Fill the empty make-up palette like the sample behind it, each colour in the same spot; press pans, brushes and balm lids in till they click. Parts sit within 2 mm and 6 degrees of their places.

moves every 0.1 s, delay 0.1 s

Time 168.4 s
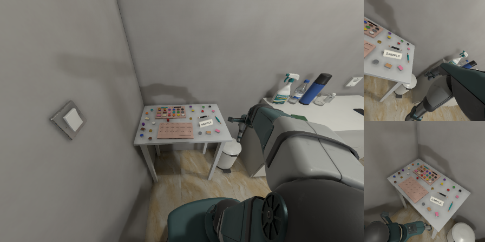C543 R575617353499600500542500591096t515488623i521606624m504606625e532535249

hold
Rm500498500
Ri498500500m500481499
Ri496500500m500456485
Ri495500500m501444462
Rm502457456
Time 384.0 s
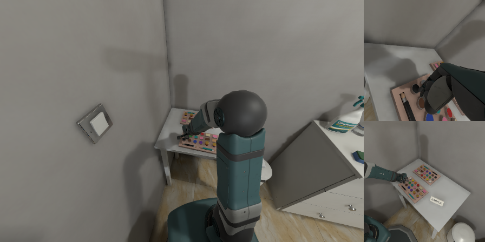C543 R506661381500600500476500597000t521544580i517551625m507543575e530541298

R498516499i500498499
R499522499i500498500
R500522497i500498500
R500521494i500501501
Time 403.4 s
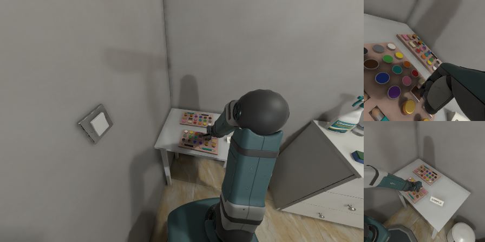C543 R545664382500600503509497600000t521544580i518543623m507543575e541542300

Ri499506502
hold
R498511494
R498497494
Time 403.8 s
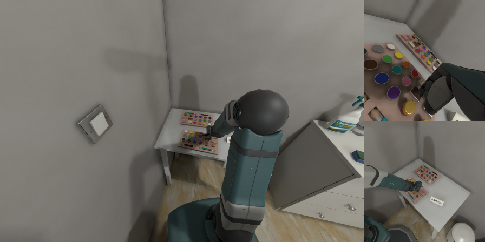C543 R545664382500600502509498600000t521544580i518544623m507543575e541542300

R501491507i499504502
R506492527i500503501
R509500529500501500500i500499500
R505507515
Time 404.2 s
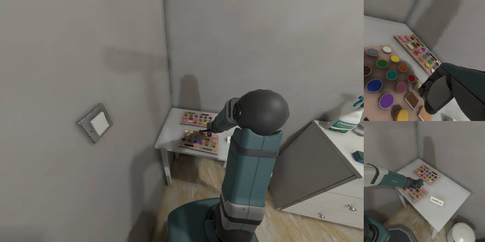C543 R546661387500600500509500600000t521544580i517549625m507543575e542542300

R501513503
R500520499
R500523498
R500522496
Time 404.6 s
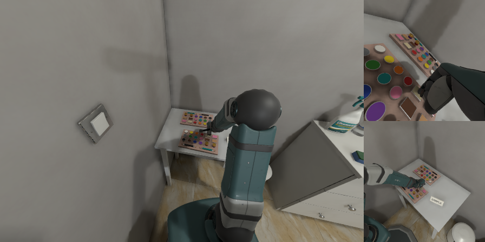C543 R547664391500600502510498599000t521544580i518543623m507543575e542544306

hold
hold
R499506494i499507503
R503493493497500500500i499508503
R523491491499505500500i499508502
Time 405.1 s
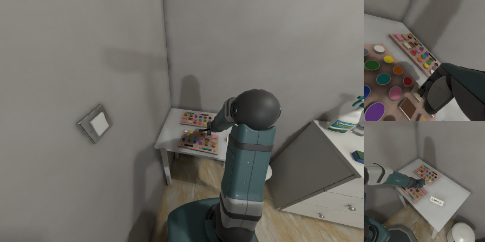C543 R547664390500600501510499599000t521544580i518545623m507543575e542544305

R541493489500509500500i499503501
R533502491500507500500i499500500
R514509497i500499500
R504517499
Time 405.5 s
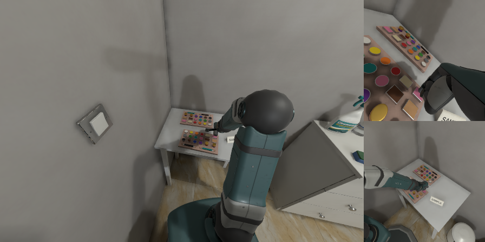C543 R558662386500600500519500598000t521544580i517549625m507543575e545542301

R502522500500500500500
R501523497
hold
hold
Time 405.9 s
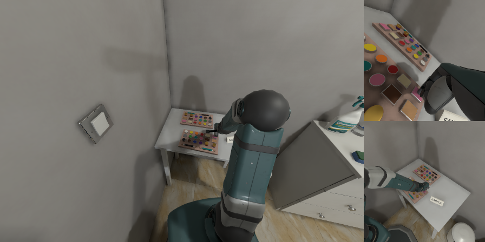C543 R559664389500600503520497598000t521544580i518542622m507543575e546544305

R500506494
R500492494i499508503
R501482496i499507502
R501473498i499503501
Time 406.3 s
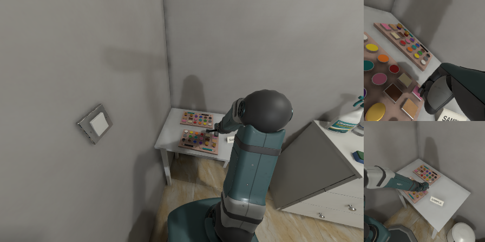C543 R559663386500600500520500598000t521544580i517548624m507543575e546543301

R500468497i500499500
R499465494i500499500
R498466486
R497471481
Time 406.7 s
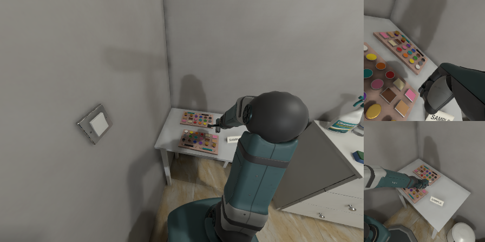C543 R559650385500600500520500598000t521544580i517549625m507543575e544538291

R497483481
R497495484
R498500490
hold
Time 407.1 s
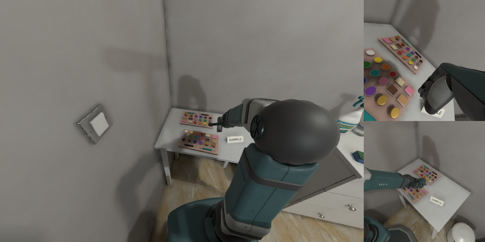C543 R558642377500600500520500598000t521544580i517547624m507543575e542535280

R500501500
hold
hold
hold
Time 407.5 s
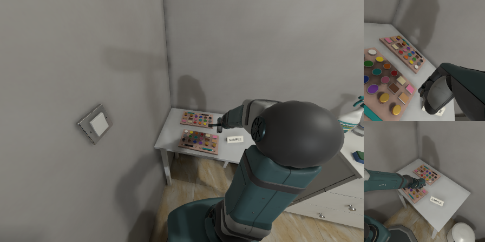C543 R557642376500600500520500598000t521544580i517547624m507543575e541535279

Rt500500502i500504501
Rt499498517i498518504m499501511
Rt497481538i498536504m498510531
Rt495453541i501549501m498539547
Rt495449526i503543496m498559538
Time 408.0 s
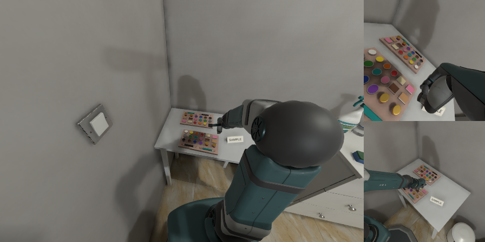C543 R557642376500600500520500598006t519537607i516570629m505547596e541535279

Rt497460507i504527495m499553519
Ri504514496m500527502
Rt499492499m500511500
hold
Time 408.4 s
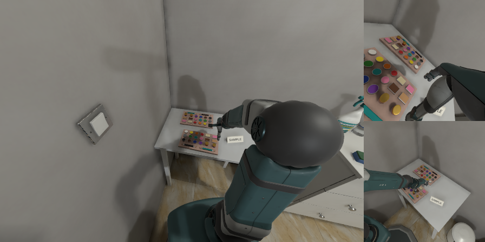C543 R557642376500600500520500598096t515490623i520601626m504603625e541535279

hold
R492506491500499500500
R483513482500497500500
R476522476500495500500
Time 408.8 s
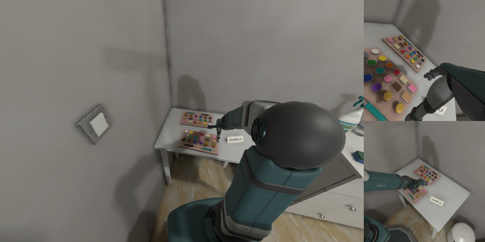C543 R555644374500600500518500598096t515488623i521601626m504607626e541535278

R474529474500494500500
R477528477500495500500
R481520481500496500500
R486512487500497500500
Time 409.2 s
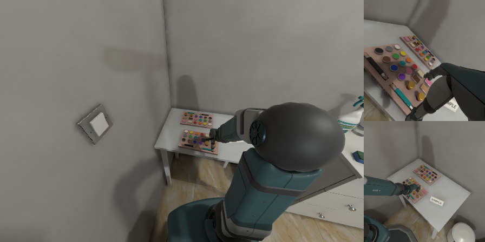C543 R546654364500600500511500599096t515488623i521602626m504607626e540535278

R490506492500498500500
R494502496
hold
R499500500499500500500
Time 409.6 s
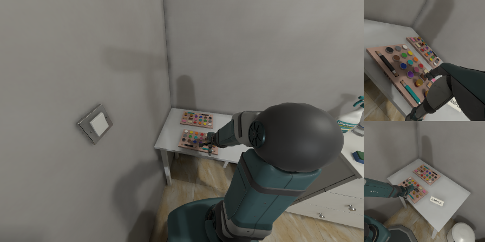C543 R542657361500600501508499600096t515488623i521602626m504607626e539535277

hold
R500500500
hold
Rt501500500
Rt517510503i501509497m500503499
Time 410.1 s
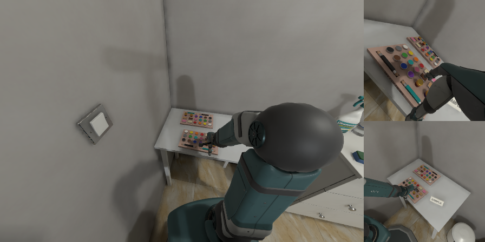C543 R542657361500600500508500600096t515488623i521602626m504607626e539535277

Rt546536498i502520491m500515497
Rt559566481i504534480m501532489
Rt541587461i505532477m501535484
Rt501583454i504520483m501526485
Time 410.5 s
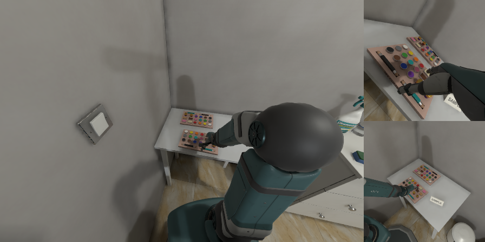C543 R542657361500600500508500600081t569532616i524626614m504630620e539535277

Rt482555468i502509491m500514489
Rt480527484m500509492
Rt490506498i496492508m500497502
Rt494489508i491463524m499460519
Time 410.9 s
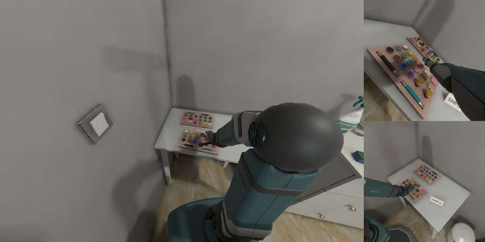C543 R542657361500600500508500600030t561601576i526640601m504651605e539535277

Rt489473513i491430527m500411507
Rt479460508i495421515m501405470
Rt468455496i498446503m502436451
Rt474466492i501470496
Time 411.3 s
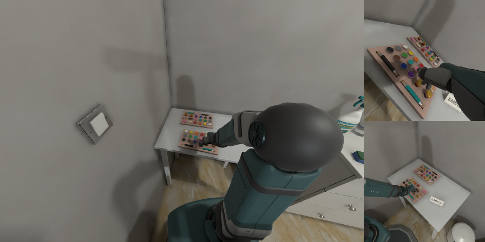C543 R542657361500600500508500600000t543572588i517567629m505554601e539535277

Rt486481495i501490497m501496485
Rt494494499i500497499m501499495
R500502500t497498499i500498499
R500510500i500497499
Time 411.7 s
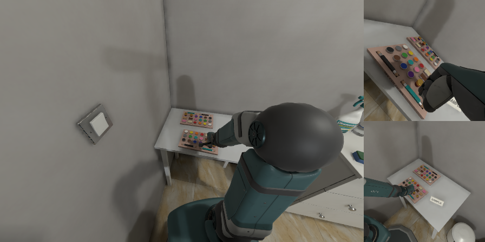C543 R542657361500600500508500600000t524546582i517550625m506544575e539535277

R500518500
R500516500t499499499
R500509500
R500505500
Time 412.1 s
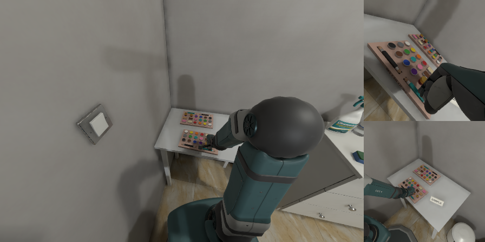C543 R542663360500600500508500600000t521545580i517547624m507544574e540536283

R500506500
R500514500
R500520499
R499521497i500502501
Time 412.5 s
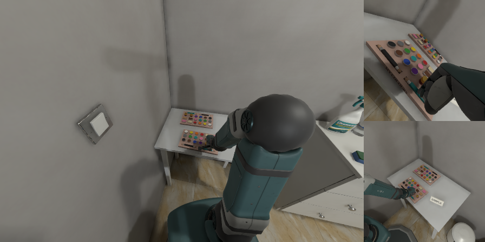C543 R542665362500600502508498600000t521544580i518542622m507544574e540537287

R499520494i499505503
R499519493i498508504
hold
R499517494i498512504
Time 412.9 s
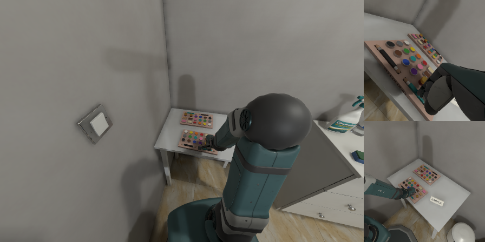C543 R542665363500600502508498600000t521544580i519539621m507544574e540537289

R499504494i498510504
R499490494i498513505
R500478497i498510503
R504470500i499503501
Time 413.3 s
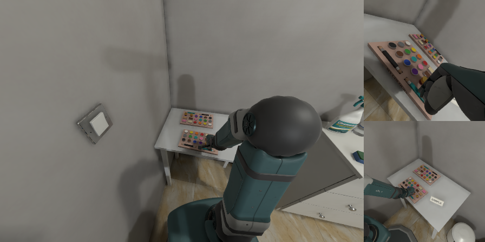C543 R542661361500600500508500600000t521544580i517550625m507544574e540536284

R509464502500502500500i500498499
R514461505500504500500i500498499
R524466507500506500500
R531475509500508500500i500498499
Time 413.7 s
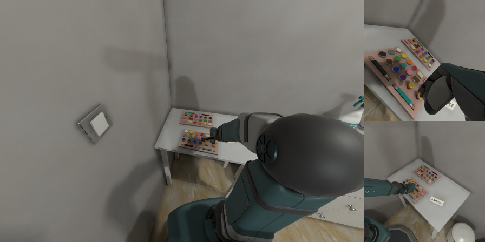C543 R546646362500600500512500599000t521544580i517549625m507544574e539534270

R530487509500508500500i500499500
R523496506500506500500
R513501502
hold
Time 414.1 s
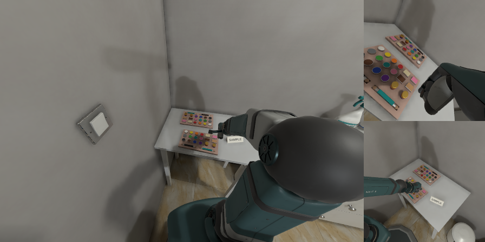C543 R557642365500600500522500598000t521544580i517548625m507544574e539534269

R502500500
R501500500
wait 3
R501501500
hold
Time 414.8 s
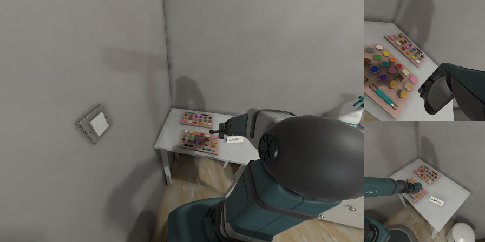C543 R557642365500600500522500598000t521544580i517548624m507544574e540534269

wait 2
Rt500500502i500503501
Rt499498518i499517504m499501511
Rt497481538i500538504m498510532
Rt495458541i502547500m498539547
